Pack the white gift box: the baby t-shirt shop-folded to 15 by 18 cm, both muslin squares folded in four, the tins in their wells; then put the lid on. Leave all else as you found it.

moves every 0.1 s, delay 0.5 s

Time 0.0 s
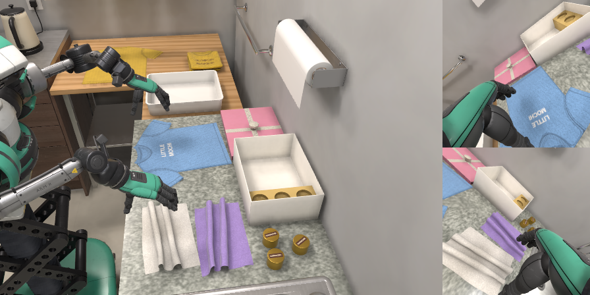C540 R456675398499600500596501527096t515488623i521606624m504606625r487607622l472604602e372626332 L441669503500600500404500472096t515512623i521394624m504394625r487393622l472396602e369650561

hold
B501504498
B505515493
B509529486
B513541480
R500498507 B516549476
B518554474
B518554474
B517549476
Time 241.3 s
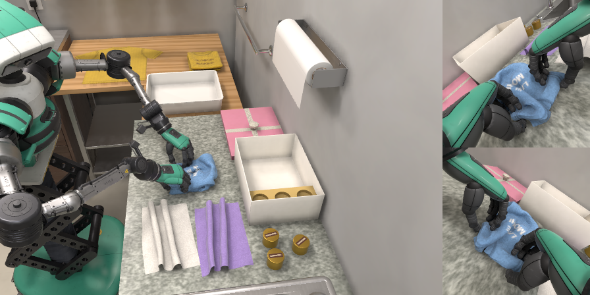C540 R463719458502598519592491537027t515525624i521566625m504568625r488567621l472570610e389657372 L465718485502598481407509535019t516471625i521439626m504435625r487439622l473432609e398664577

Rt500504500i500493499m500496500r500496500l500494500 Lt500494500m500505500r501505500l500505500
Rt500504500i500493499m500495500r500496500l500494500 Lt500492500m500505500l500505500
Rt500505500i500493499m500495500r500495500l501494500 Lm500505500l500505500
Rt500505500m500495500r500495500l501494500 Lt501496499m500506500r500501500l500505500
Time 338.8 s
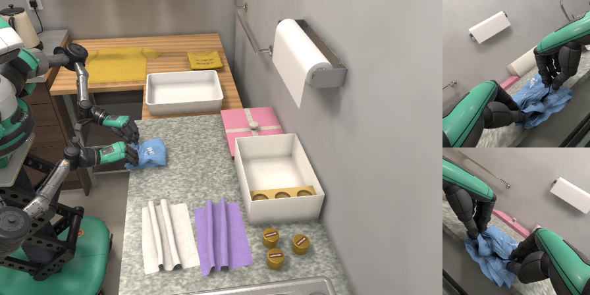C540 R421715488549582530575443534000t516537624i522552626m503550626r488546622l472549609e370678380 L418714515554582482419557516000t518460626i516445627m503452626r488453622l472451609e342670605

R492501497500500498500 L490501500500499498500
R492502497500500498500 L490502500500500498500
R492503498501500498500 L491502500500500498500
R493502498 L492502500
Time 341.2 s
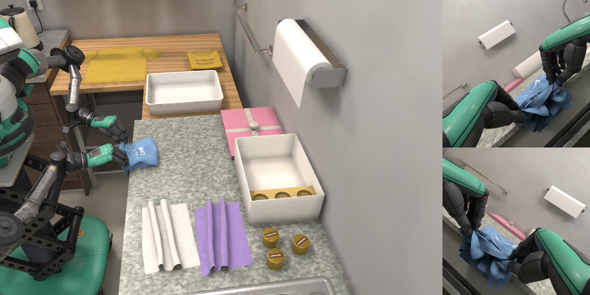C540 R413715486556577531570436532000t516537624i522552626m504551626r487549622l471551610e365680378 L408714515561578484423563514000t518460626i517445627m503452626r488453622l472451609e337673607

R496500499505500496500t500501500
R495501499505500496500
R495501499506500496500
R494502499506499496500
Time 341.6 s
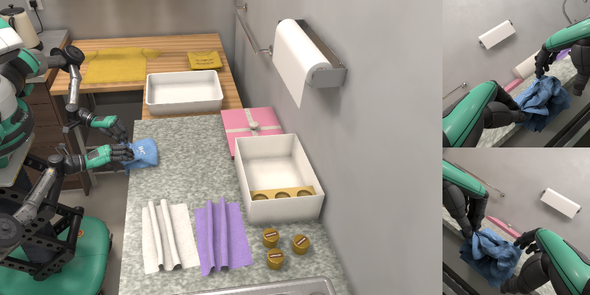C540 R412715486558574534568433529074t515502626i522591627m504593626r486589624l471590609e364681377 L408714515561578484423563514000t518460626i516445627m503452626r488453622l472451609e337673607

R494504499505499495500
R494506499505500495500
R494507500505500495500e500505503
R495507500505499495500
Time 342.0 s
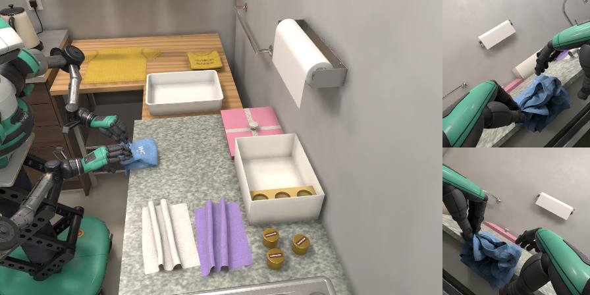C540 R410715485563567540564427524085t515497624i521597625m504597625r487597621l473597606e361683377 L408714515561578484423563514000t518460626i516445627m503452626r488453622l472451609e337673607

R497506500505499495500
R497507500504499496500
R498508500504499495500
R499508501504499495500
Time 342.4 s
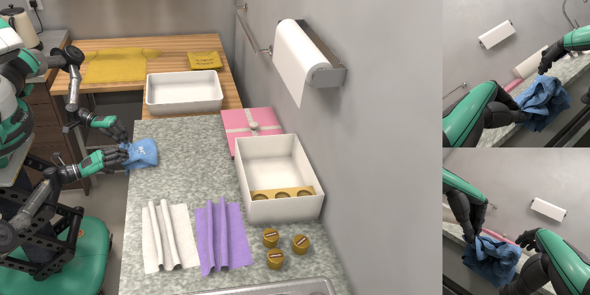C540 R408716485567559546558421518085t515497624i521597625m504597625r488597621l473597606e359685376 L408714515561578484423563514000t518460626i516445627m503452626r488453622l472451609e337673607

R500507501504498495500
R500507501503498494500
R500508501503498494500
R500508501503498494500
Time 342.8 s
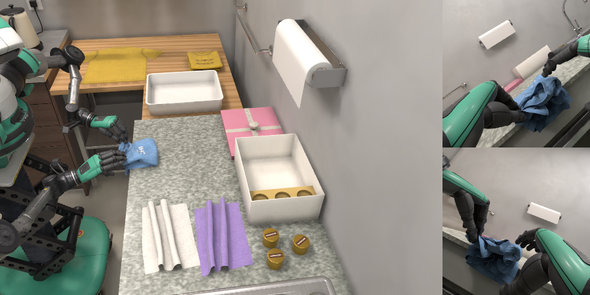C540 R406719485570551550552415513085t515497624i521597625m504597625r488597621l473597606e359687378 L408714515561578484423563514000t518460626i516445627m503452626r488453622l472451609e337673607

R500507501503498494500
R501505501503499494500
R502504501502499494500
R503504501502499495500
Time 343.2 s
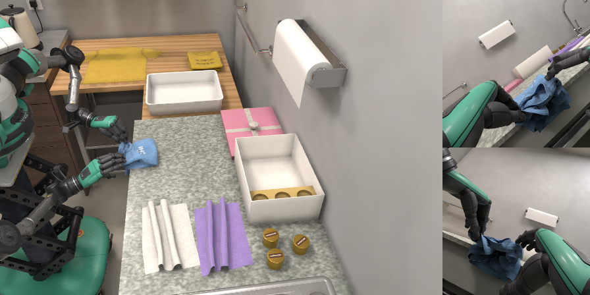C540 R406722486573541555544411509085t515497624i521597625m504597625r488597621l473597606e359690380 L408714515561578484423563514000t518460626i516445627m503452626r488453622l472451609e337673607

R505503502502499495500
R506502502501499495500
R507501502501499496500
R506501502501500497500
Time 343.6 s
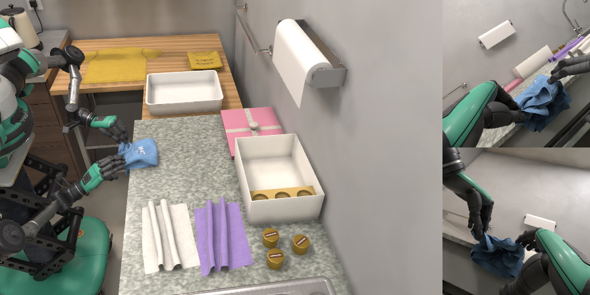C540 R406725487575532558535407506085t515497624i521597625m504597625r488597621l473597606e359693382 L408714515561578484423563514000t518460626i516445627m503452626r488453622l472451609e337673607

R505501502500500498500
R503500501500500499500
R501499500500500499500
hold
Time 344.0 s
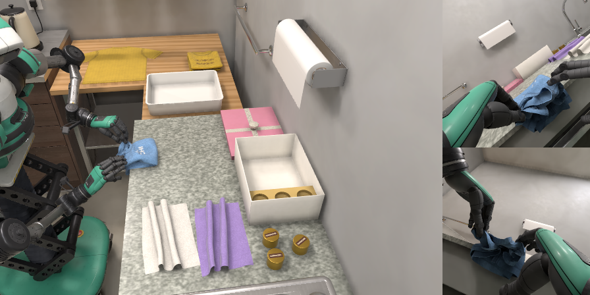C540 R408726487576524560528404504085t515497624i521597625m504597625r488597621l473597606e361695385 L408714515561578484423563514000t518460626i516445627m503452626r488453622l472451609e337673607

hold
R502500501t500498500i500502500m500502500r500502500l500503499
R504499502t500496500i500504500m500504500r500504500l500504498
R506498503
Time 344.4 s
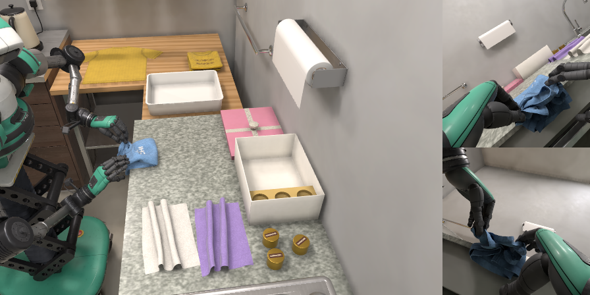C540 R410726488577521561524403503085t515497624i521597625m504597625r488597621l473597606e362696387 L408714515561578484423563514000t518460626i516445627m503452626r488453622l472451609e337673607

R508498504
R509498503
R509497503
R509497503
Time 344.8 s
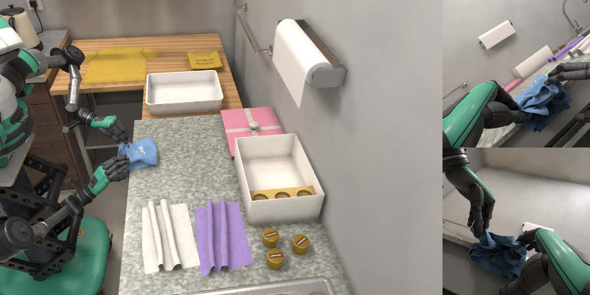C540 R411726488577521561524403503087t515496624i521598625m504598625r487598621l473598606e362696387 L408714515561578484423563514000t518460626i516445627m503452626r488453622l472451609e337673607

R508497503
R507498502
R505499501
hold
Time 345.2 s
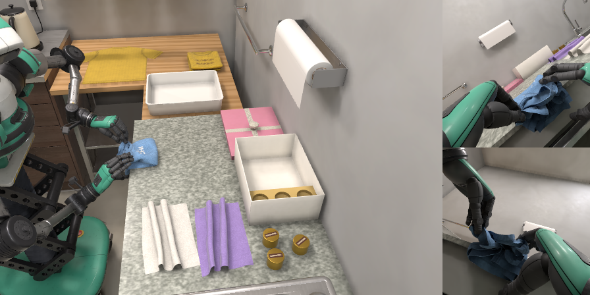C540 R414725490577521561524403503093t515493624i521601625m504601625r487601621l473600604e363696388 L408714515561578484423563514000t518460626i516445627m503452626r488453622l472451609e337673607

hold
hold
hold
Rt500502500i500498500m500498500r500498500
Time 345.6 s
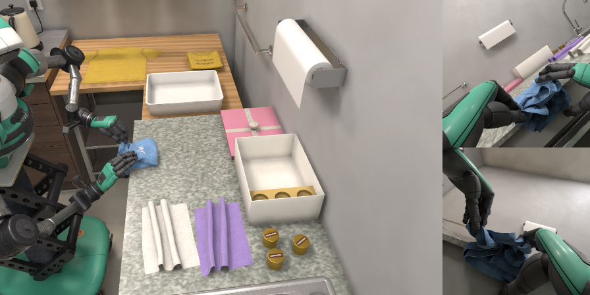C540 R418724491577521561524403503093t515493624i521601625m504601625r487601621l472601604e364696389 L408714515561578484423563514000t518460626i516445627m503452626r488453622l472451609e337673607

R500500500500500501500t500507500i500493500m500493500r500493500l500496502
Rt500513500i500488500m500488500r500488500l500492504
R500499500t500512500i500488500m500488500r500487500l500492504
R500499500500500501500t500512500i500488500m500488500r500488500l500491503
Rt500513500i500488500m500488500r500488500l500489502
R499500500500500501500t500512500i500488500m500488500r500488500l500488500
Rt500510500i500489500m500489500r500489500
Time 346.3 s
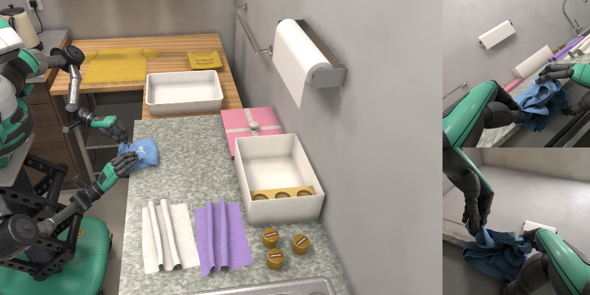C540 R418724491577521561524403503088t515495624i521598625m504598625r488599621l473600605e364696389 L408714515561578484423563514000t518460626i516445627m503452626r488453622l472451609e337673607

R499499500500500501500t500502500i500495500m500495500r500495500
R499499500t500502500i500496500m500495500r500497500l499500499
R499500500500500501500t500503500m500497500l500496500
R499500500t501508499i500495499m500497499r500494500l500492500
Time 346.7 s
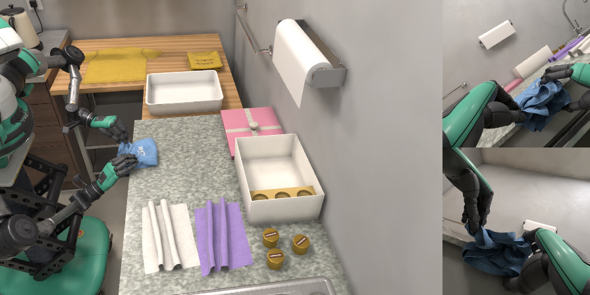C540 R418724491576522561526403503052t515513624i521580625m504581625r488581621l473583611e364695389 L408714515561578484423563514000t518460626i516445627m503452626r488453622l472451609e337673607

R498500500500500501500t502524494i500486497m500493498r500494500l500491500
Rt503533488i499480494m500489496r500494500l500493500
R499499500499500501500t502521493i499485496m500491498r500495500l500495500
R499498499t501509497i500491498m500494499r500495500l500496500
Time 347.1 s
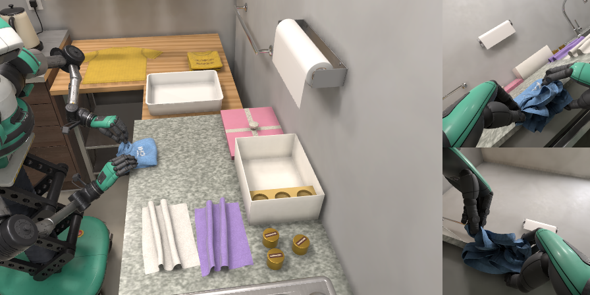C540 R418724491576523561527404503040t515519624i521573626m504574625r488573621l472578609e364695388 L408714515561578484423563514000t518460626i516445627m503452626r488453622l472451609e337673607

R498498499500500501500t500504499i500493499m500495500r500495500
R498498499t500502500i500495500r500495500l500497500
R498499499500500501500t500499501i500497500m500497500
R499499500r500496499l500498500
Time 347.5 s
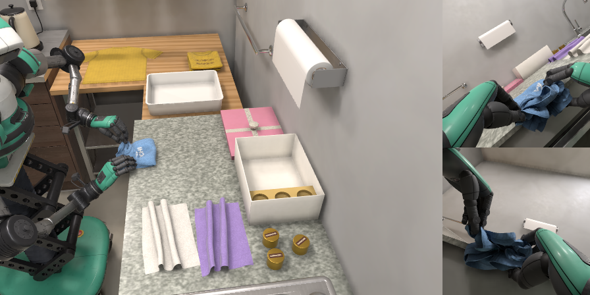C540 R417724491576524561528404503020t516533622i521567624m504570624r487568622l472569609e364695388 L408714515561578484423563514000t518460626i516445627m503452626r488453622l472451609e337673607

R499499500500500501500t499499501r500496499l500498500
Rt499499501
R499500500t500499500i500498500m500498500
Rt500499500r501497499l500499500
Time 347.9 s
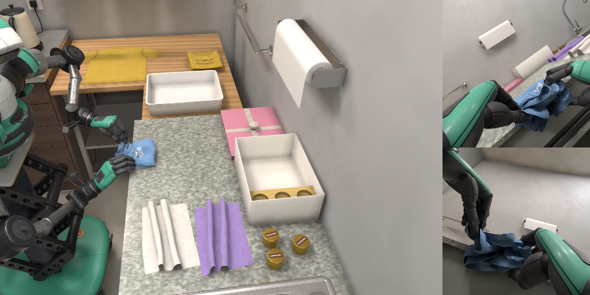C540 R416723491576525561529404504019t516532623i521565625m504567625r487564622l472564609e364694387 L408714515561578484423563514000t518460626i516445627m503452626r488453622l472451609e337673607

Rm500498500
Rt500499500
Rt500503499i500496499m500497499l500499500
Rt501509498i500493498m500496499r500497500
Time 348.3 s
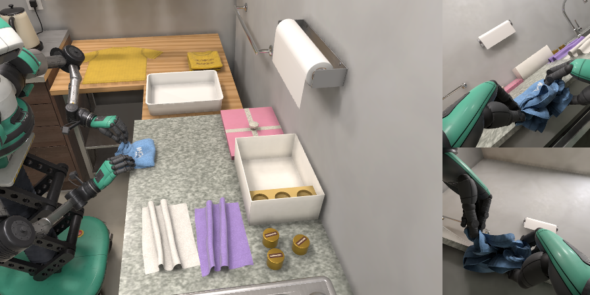C540 R416722490575526560530405504021t515530624i521565625m504566625r487562622l472562609e363694387 L408714515561578484423563514000t518460626i516445627m503452626r488453622l472451609e337673607

R499500500t501510498
R498499500t500509498i499493498m500496499
R498498500t500507498i499493499m500496499r500497499l500499500
R497497500t501509497i499493498m500495499
R497497499t501511497i500492498m500495499r500497499l500498500
R496497499t502513496i500492498m500495499r500497500
R496497499t502515495i500492498m500495499r500497500
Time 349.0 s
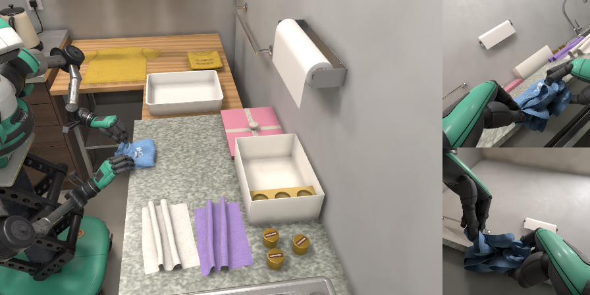C540 R416722490575526560530405504013t516535623i521562625m504564625r488561622l472561609e363694386 L408714515561578484423563514000t518460626i516445627m503452626r488453622l472451609e337673607

R496498499t501514495i499491497m500495498r500497500l501498500
Rt501515495i499489497m500494498
Rt502516494i499489496
Rt502517494i500488496m501494498r500498500l500499500
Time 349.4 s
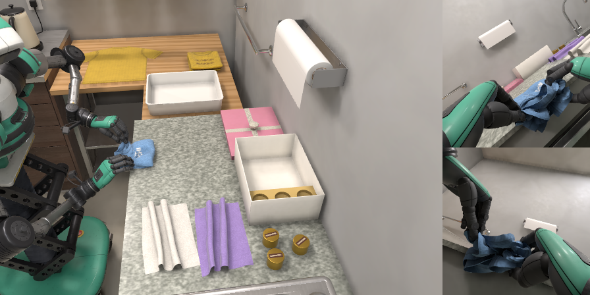C540 R415722490575526560530405504012t515533623i521559624m504562625r487559622l472559609e363694386 L408714515560578484423562514000t518460626i516445627m503452626r488453622l472451609e337673607

Rt502519493i500486495m501493498r500497500l500498500
Rt502520492
Rt502521491i499485494m500492497
Rt502523490i498484494m500491496r501497499l500499500
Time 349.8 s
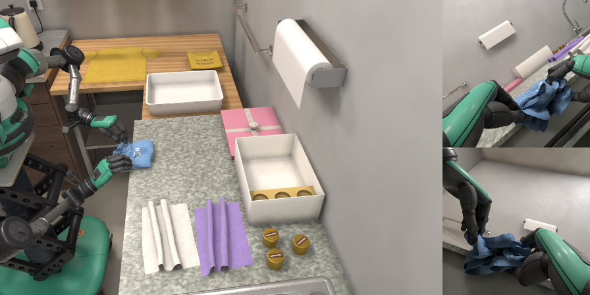C540 R414721490575526560530405504007t515537623i521559625m504560625r487556622l473557609e362694385 L408714515561578484423563514000t518460626i516445627m503452626r488453622l472451609e337673607

hold
Rt502525489i498483493
Rt503526488i499482493m501490496
Rt503527488i499481493r500497499
Rt503528487i499480492l500499500
Rt503529486m500489496
Rt504530485i499478491m500488495r500496499
Rt504531484l500499500
R500500500500500501500t505532483i501477490m501488494
Rt506534482i504476490m502487494
R500501500l500499500 L499500500500500499500
Rt504536480i496476489 L497500500499500499500
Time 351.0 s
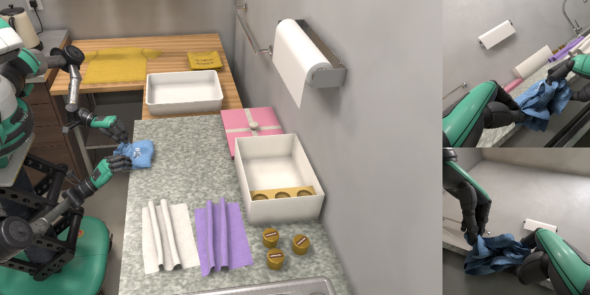C540 R414720490575526560530405504006t515538623i520559626m504559626r487554622l472554609e363694385 L408714515561578484423563514000t518460626i516445627m503452626r488453622l472451609e337673607

Rt504537480i498475489m500486494r501496499 L495501501499500498500
Rt504538479i498474488 L494501500499499498500
Rt504538478i497473488m500485493r502492496 L494501500499499498500
Rt505539477i498472487m500484493r502491496l500499500 L495500500499500498500
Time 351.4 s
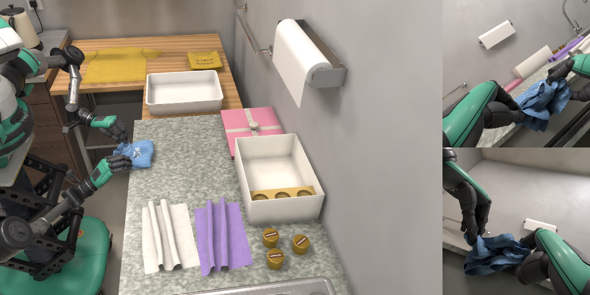C540 R414720490575526560530405504005t517538623i523558626m504558626r487554623l472553609e362693385 L408714515561578484423563514000t518460626i516445627m503452626r488453622l472451609e337673607

Rt505540476 L496500500499500498500
Ri497471486r501493497 L497501500
Rt505541475m502484492l500499500 Le502498500
Rr501493497
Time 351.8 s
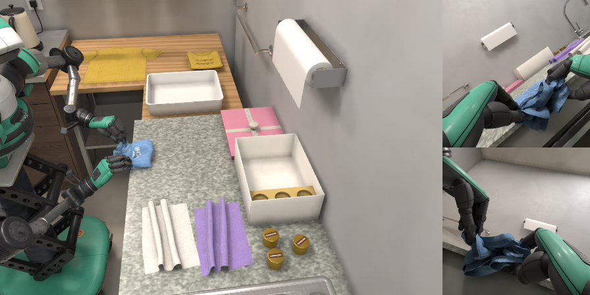C540 R414720490575526560530405504005t516539623i521559626m504559626r487554623l472552609e362693385 L406715515563576483425565513000t518460626i516445627m503452626r488453622l472451609e335674607

hold
hold
Lt499475490i503518493m502505497r499498500l500498500
L500500500499500499500t497497499i504501500m500486502r498485503l496486503
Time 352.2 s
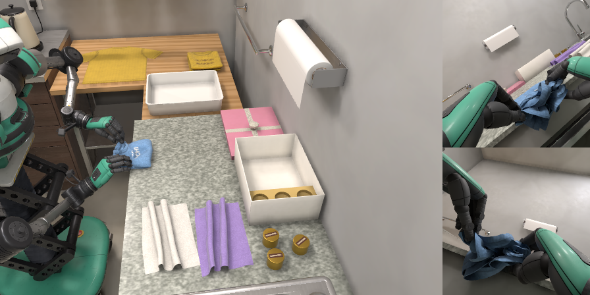C540 R414720490575526560530405504005t517538623i522559627m502558626r487552622l472551609e363693385 L404715515565574483426567512000t518460626i516445627m503452626r488453622l472451609e334675607

L500500500499500498500t496530501i504472502m499466502r498459502l496464501
L499500500498499498500t496540500i502461500m500455500r500457500l500458497
L498500500498499497500t498544497i501464498m501466498r501466497l503471495
L498501499498499497500t500525496i500478496m502482497r502484497l502485495
L498501499498499496500m501491498r501492498l502491496
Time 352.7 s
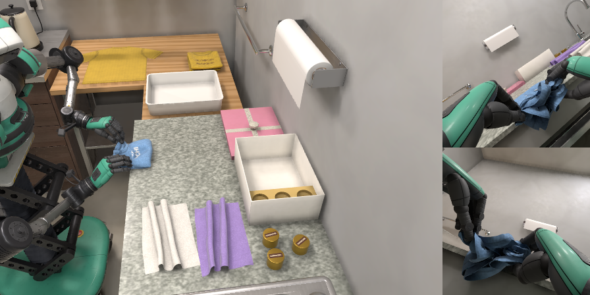C540 R414720490575526560530405504005t516538623i522558627m501557626r487552622l472550609e363693385 L404715515565574483426567512000t518459626i517445627m503451626r487452622l472451609e335674607

L497501499498499496500t500503499i500496499l502494498
L496501499498498495500
L495501499498498495500
L495502498498498495500
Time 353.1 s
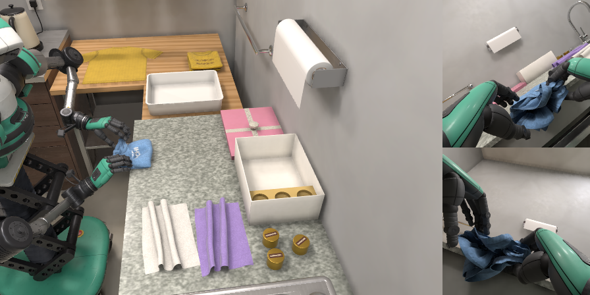C540 R414720490575526560530405504005t516538623i522558627m501557626r487552622l472550609e363693385 L404715515567571481429570510070t515495627i521410628m503409627r486408623l470409609e334675607

L495502498498499494500
L495503498497499494500
L495504498498499494500
L495506498498499495500
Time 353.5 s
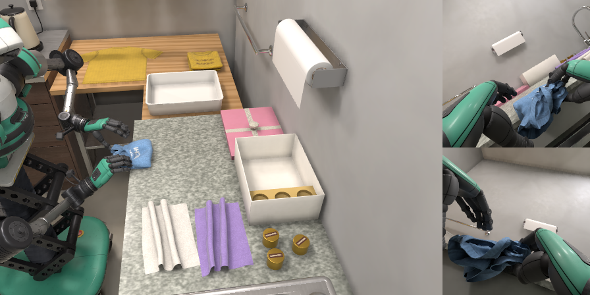C540 R414720490575526560530405504005t516538623i522558627m501557626r487552622l472550609e363693385 L402715515572566481433574506089t515505624i521401625m504401625r487401622l472402606e334678606

L496507498498499495500
L497507498498500494500
L498507498498500494500
L499507498499500495500
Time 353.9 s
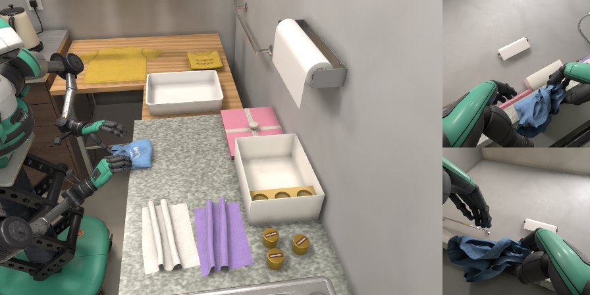C540 R414720490575526560530405504005t516538623i522558627m501557626r487552622l472550609e363693385 L400716514578559480440580502089t515505624i521401625m504401625r487400621l473403606e334681604

L500507498499500494500
L500508499499499494500
L501508499499499494500e507507493
L502507498500500494500
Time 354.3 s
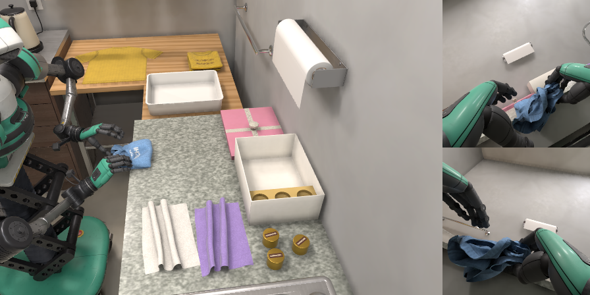C540 R414720490575526560530405504005t516538623i522558627m501557626r487552622l472550609e363693385 L399718513582553479446584500089t515505624i521401625m504401625r487400621l473403606e334685602

L502506498500500494500
L501506498499500495500
L502504498500500494500
L505502498500500494500
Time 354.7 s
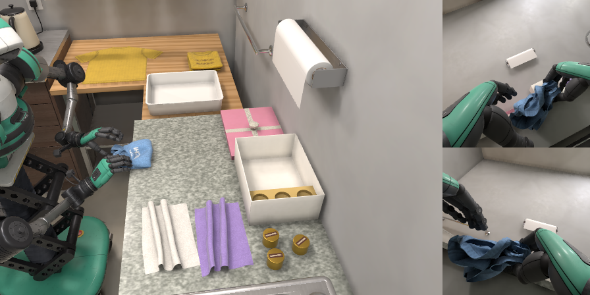C540 R414720490575526560530405504005t516538623i522558627m501557626r487552622l472550609e363693385 L398721512587544478455589497089t515505624i521401625m504401625r487400621l473403606e335689600

L507501499500500495500
L509501499500500496500
L510501499500499496500
L509500500500499496500
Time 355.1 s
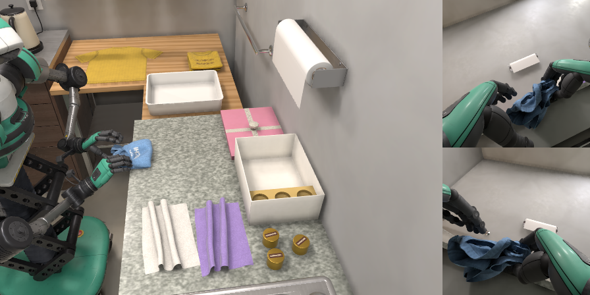C540 R414720490575526560530405504005t516538623i522558627m501557626r487552622l472550609e363693385 L399724511591535478463593497089t515505624i521401625m504401625r487400621l473403606e337692596

L508500500500500497500
L506500500
L504500500500500499500
hold
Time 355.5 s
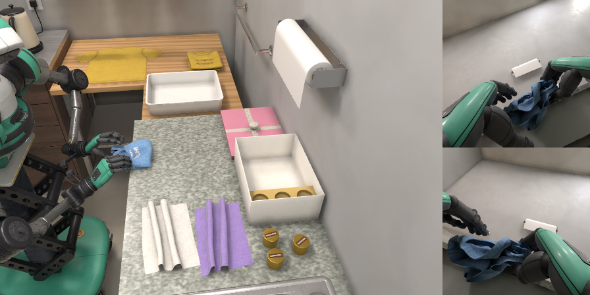C540 R414720490575526560530405504005t516538623i522558627m501557626r487552622l472550609e363693385 L402724511594528478471596497089t515505624i521401625m504401625r487400621l473403606e339694594

hold
L500500500
hold
Lt500502500i500498500m500498500r500498500l499496498
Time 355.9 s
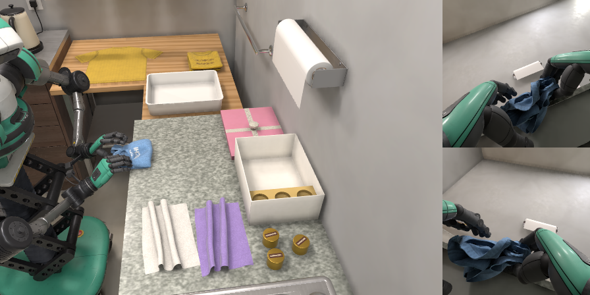C540 R414720490575526560530405504005t516538623i522558627m501557626r487552622l472550609e363693385 L405724511595524479475597496089t515505624i521401625m504401625r487400621l473403606e341695592

L502501499t500503500i500497500m500497500r500497500
L505501499500501500500
L508501499
L510501499500501500500
L511500499l500498499
L511499500500501500500
L511500500500501500500
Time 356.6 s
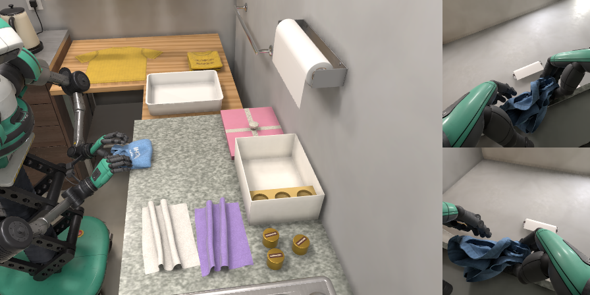C540 R414720490575526560530405504005t516538623i522558627m501557626r487552622l472550609e363693385 L406724510595523479476597496093t515507624i521399625m504399625r487399622l472401605e341695592

L511500500500501500500
L509499500499501500500
L506499500
L503499500
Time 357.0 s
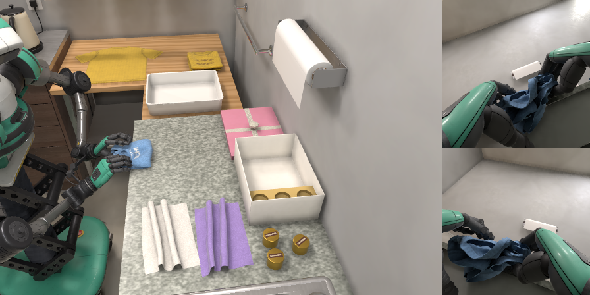C540 R414720490575526560530405504005t516538623i522558627m501557626r487552622l472550609e363693385 L409725510595523477476597497095t515509624i521398625m504398625r487398622l472400605e343695591

hold
hold
hold
hold
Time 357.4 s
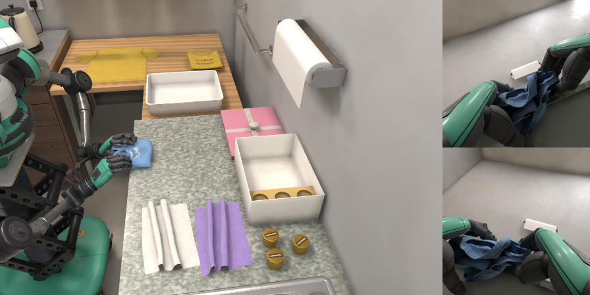C540 R414720490575526560530405504005t516538623i522558627m501557626r487552622l472550609e363693385 L415725510594523476476597497096t515509624i521398625m504398625r487398622l472399604e344694591

hold
Lt500495500i500504500m500503500r500504500l500502501
Lt500490500i500509500m500509500r500509500l500507503
L500499500500500501500t500487500i500512500m500512500r500512500l500509504
Lt500488500i500511500m500512500r500512500e503496501
L500499500500500501500t500487500i500511500m500512500r500512500l500507502
Lt500486500i500511500m500512500r500512500l500511501
L499499500500500501500t500488500i500511500m500512500r500512500l500515501
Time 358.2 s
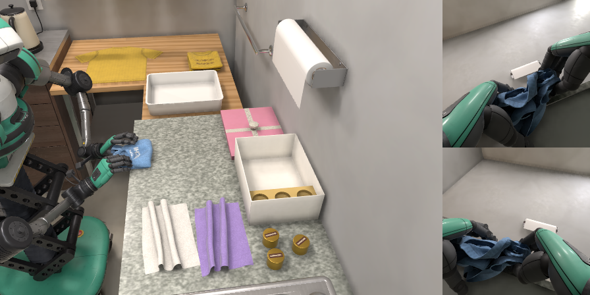C540 R414720490575526560530405504005t516538623i522558627m501557626r487552622l472550609e363693385 L415724510594523475476597496094t515507624i521399625m504398625r487398622l472399604e344694591

Lt500494500i500503500m500502500r500505500l500507500
L499499500500500501500t502477495i500512498m500506499r500504500l500505500
L499499499t504461486i499521495m500511497r500504500l500504500
L499498499500500501500t504459482i499525493m500515496r500505500l500505500
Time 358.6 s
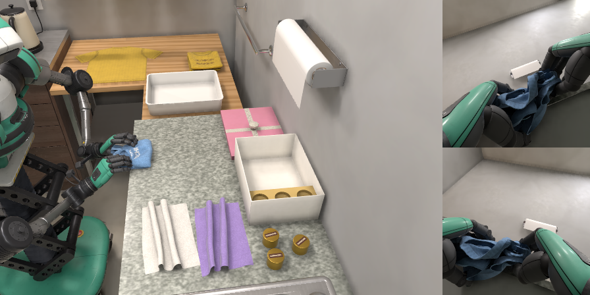C540 R414720490575526560530405504005t516538623i522558627m501557626r487552622l472550609e362693385 L415724510594524475475597496064t515492624i521414626m504413625r487413622l472409608e345693591

Lt502476490i500517496m500513498r500508500l500508500
L499497500500500501500t501487496i500511498m500508500r500508500l500508500
L499497501t500493498i500508499m500505500r500508500l501507500
L499498501500500501500t500498500i500505500m500504500r500508500l501506500
